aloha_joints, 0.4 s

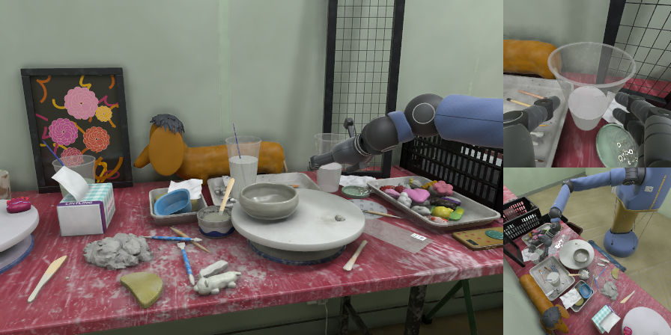R joints -44 70 46 95 -32 -41 -170, 618 -1047 80, 56 -63 -54, -75 -66 -1, 93, tips 0 -59 177, 15 57 178, -15 57 178. Torso joints 503. Camera 378 -16 409, 41 -86 -31, -90 -43 0
[-0.770, 1.226, 0.808, 1.663, -0.566, -0.716, -2.968, 0.61, 0.000, -0.059, 0.177, 0.015, 0.057, 0.178, -0.015, 0.057, 0.178, 0.503]

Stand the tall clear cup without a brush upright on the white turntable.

[-0.764, 1.246, 0.774, 1.631, -0.534, -0.695, -2.969, 0.63, 0.000, -0.060, 0.177, 0.015, 0.059, 0.178, -0.015, 0.059, 0.178, 0.503]
